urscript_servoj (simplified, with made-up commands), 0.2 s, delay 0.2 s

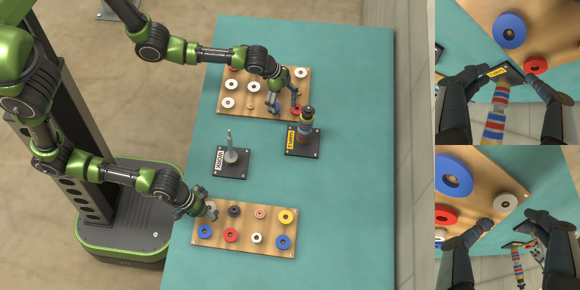R joints 5 -17 106 -6 -48 -126, 453 -203 56, 25 41 -88, -70 70 13, 56, tips 0 -37 145, 12 36 146, -12 36 146. L joints 2 14 73 -9 -46 -121, 660 193 62, 26 -41 -87, 71 70 -12, 62, tips 0 40 146, 12 -39 147, -12 -39 147. Torso joints 764. Base. Camera 672 -815 1604, -13 47 -87, 99 16 -6
right: servoj([0.0890, -0.3005, 1.8559, -0.1096, -0.8429, -2.1937])
right: rq_move(141)
right: set_thumb([0.000, -0.037, 0.145])
right: set_index([0.012, 0.036, 0.146])
right: set_middle([-0.012, 0.036, 0.146])
left: servoj([0.0327, 0.2511, 1.2721, -0.1540, -0.8030, -2.1178])
left: rq_move(130)
left: set_thumb([0.000, 0.040, 0.146])
left: set_index([0.012, -0.039, 0.147])
left: set_middle([-0.012, -0.039, 0.147])
set_torso([0.764])
set_base([0.000, 0.000, 0.0000])

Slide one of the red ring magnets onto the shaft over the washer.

right: servoj([0.0897, -0.3027, 1.8583, -0.1087, -0.8423, -2.1948])
right: rq_move(140)
right: set_thumb([0.000, -0.038, 0.145])
right: set_index([0.012, 0.037, 0.147])
right: set_middle([-0.012, 0.037, 0.147])
left: servoj([0.0846, 0.4009, 1.0339, -0.1293, -0.6986, -2.1585])
left: set_thumb([0.000, 0.040, 0.145])
set_base([0.000, 0.000, 0.0001])
